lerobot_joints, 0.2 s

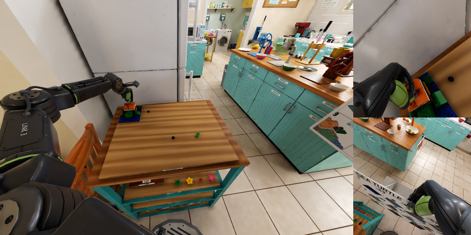R joints 133 52 -86 45 -104 113 -129, 476 -505 1290, 7 41 -91, 54 -78 -32, 0, tips 15 40 125, 21 53 126, 4 54 126, -13 52 122, -27 51 109. L joints 101 67 -112 68 77 -49 37, 570 562 923, 1 0 -100, -88 -48 0, 0, tips 17 -39 105, 20 -50 107, 7 -44 73, -10 -40 64, -21 -39 59. Torso joints 383. Base. Head 24 41. Camera 98 32 1360, 69 30 -66, 40 -92 0
{"right_j1.pos": 133.4, "right_j2.pos": 51.6, "right_j3.pos": -85.7, "right_j4.pos": 45.2, "right_j5.pos": -104.5, "right_j6.pos": 112.6, "right_j7.pos": -128.8, "right_grip.pos": 0, "right_thumb_x.pos": 15.3, "right_thumb_y.pos": 40.2, "right_thumb_z.pos": 124.5, "right_index_x.pos": 21.4, "right_index_y.pos": 53.1, "right_index_z.pos": 125.9, "right_middle_x.pos": 4.5, "right_middle_y.pos": 53.6, "right_middle_z.pos": 125.6, "right_ring_x.pos": -12.6, "right_ring_y.pos": 52.1, "right_ring_z.pos": 121.6, "right_little_x.pos": -27.5, "right_little_y.pos": 51.4, "right_little_z.pos": 108.7, "left_j1.pos": 100.9, "left_j2.pos": 67.0, "left_j3.pos": -111.6, "left_j4.pos": 67.7, "left_j5.pos": 77.0, "left_j6.pos": -48.9, "left_j7.pos": 37.3, "left_grip.pos": 0, "left_thumb_x.pos": 17.0, "left_thumb_y.pos": -39.4, "left_thumb_z.pos": 105.3, "left_index_x.pos": 19.5, "left_index_y.pos": -50.4, "left_index_z.pos": 106.9, "left_middle_x.pos": 6.7, "left_middle_y.pos": -44.0, "left_middle_z.pos": 72.6, "left_ring_x.pos": -9.8, "left_ring_y.pos": -40.0, "left_ring_z.pos": 64.4, "left_little_x.pos": -21.3, "left_little_y.pos": -39.5, "left_little_z.pos": 58.5, "t1.pos": 383.4, "forward.pos": 0.0, "left.pos": 0.0, "turn_left.pos": 0.0, "pan.pos": 23.5, "tilt.pos": 41.3}

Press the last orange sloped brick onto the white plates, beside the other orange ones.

{"right_j1.pos": 133.4, "right_j2.pos": 51.2, "right_j3.pos": -85.8, "right_j4.pos": 44.5, "right_j5.pos": -104.5, "right_j6.pos": 112.6, "right_j7.pos": -128.9, "right_grip.pos": 0, "right_thumb_x.pos": 17.5, "right_thumb_y.pos": 59.5, "right_thumb_z.pos": 116.5, "right_index_x.pos": 19.8, "right_index_y.pos": 38.6, "right_index_z.pos": 119.9, "right_middle_x.pos": 4.1, "right_middle_y.pos": 51.0, "right_middle_z.pos": 124.7, "right_ring_x.pos": -12.1, "right_ring_y.pos": 49.4, "right_ring_z.pos": 120.5, "right_little_x.pos": -27.4, "right_little_y.pos": 51.3, "right_little_z.pos": 108.7, "left_j1.pos": 99.2, "left_j2.pos": 66.6, "left_j3.pos": -111.8, "left_j4.pos": 67.0, "left_j5.pos": 77.1, "left_j6.pos": -47.5, "left_j7.pos": 37.6, "left_grip.pos": 0, "left_thumb_x.pos": 18.0, "left_thumb_y.pos": -47.4, "left_thumb_z.pos": 102.3, "left_index_x.pos": 20.5, "left_index_y.pos": -43.4, "left_index_z.pos": 102.9, "left_middle_x.pos": 6.7, "left_middle_y.pos": -44.0, "left_middle_z.pos": 69.6, "left_ring_x.pos": -9.8, "left_ring_y.pos": -40.0, "left_ring_z.pos": 61.4, "left_little_x.pos": -20.3, "left_little_y.pos": -39.5, "left_little_z.pos": 55.6, "t1.pos": 383.3, "forward.pos": 0.1, "left.pos": 0.0, "turn_left.pos": 0.0, "pan.pos": 23.5, "tilt.pos": 41.3}
